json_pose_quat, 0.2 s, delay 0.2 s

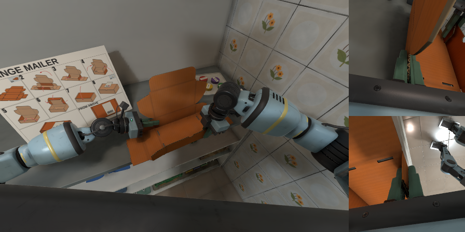R 468 -106 22, -7 15 -99, -90 -44 0, 8. L 504 109 40, 43 -84 -32, -87 -48 11, 2. Base. Head 4 50. Camera 162 5 503, 64 4 -77, 7 -100 0
{"right": {"position": [0.468, -0.106, 0.022], "rotation": [0.047, -0.845, 0.528, 0.071], "gripper": 0.008}, "left": {"position": [0.504, 0.109, 0.040], "rotation": [0.333, 0.718, -0.383, 0.477], "gripper": 0.002}, "base": [0.000, 0.000, 0.000], "head": [0.067, 0.881]}

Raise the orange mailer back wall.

{"right": {"position": [0.467, -0.107, 0.021], "rotation": [0.045, -0.845, 0.528, 0.073]}, "left": {"position": [0.503, 0.110, 0.038], "rotation": [0.295, 0.712, -0.408, 0.489], "gripper": 0.001}, "head": [0.070, 0.882]}
